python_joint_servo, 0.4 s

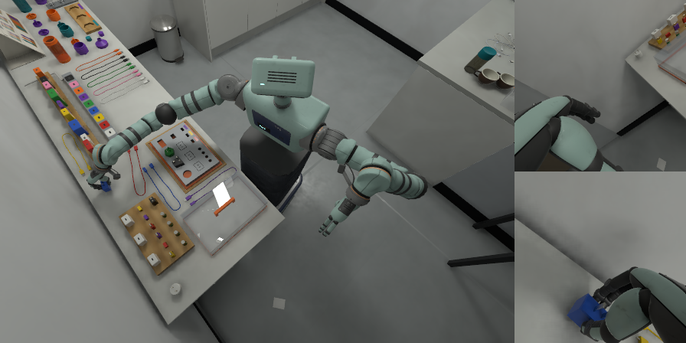R joints 66 51 -26 51 61 -77 53, 712 -459 35, 0 0 -100, 89 -45 0, 18, tips 12 21 105, 20 52 106, 5 52 105. L joints -14 93 75 128 140 -117 78, 353 371 305, 0 0 -100, -100 0 0, 81, tips 13 10 103, 18 -89 104, 3 -90 105. Torso joints 164. Base. Camera 668 266 1019, -38 -22 -90, -59 80 6
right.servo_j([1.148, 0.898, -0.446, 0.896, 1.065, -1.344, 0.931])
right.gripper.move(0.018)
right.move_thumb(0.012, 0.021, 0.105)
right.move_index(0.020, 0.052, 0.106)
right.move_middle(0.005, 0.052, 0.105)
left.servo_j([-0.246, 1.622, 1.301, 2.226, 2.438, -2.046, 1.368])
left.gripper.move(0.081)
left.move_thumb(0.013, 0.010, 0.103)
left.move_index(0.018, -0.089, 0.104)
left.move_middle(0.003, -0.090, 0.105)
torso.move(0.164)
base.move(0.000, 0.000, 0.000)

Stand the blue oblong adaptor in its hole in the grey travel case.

right.servo_j([0.785, 1.197, -0.311, 1.557, 1.301, -1.546, 1.180])
right.gripper.move(0.003)
right.move_thumb(0.015, 0.049, 0.094)
right.move_index(0.018, 0.038, 0.100)
right.move_middle(0.005, 0.040, 0.099)
left.servo_j([-0.247, 1.620, 1.290, 2.230, 2.427, -2.036, 1.362])
torso.move(0.166)
base.move(0.000, 0.000, 0.001)
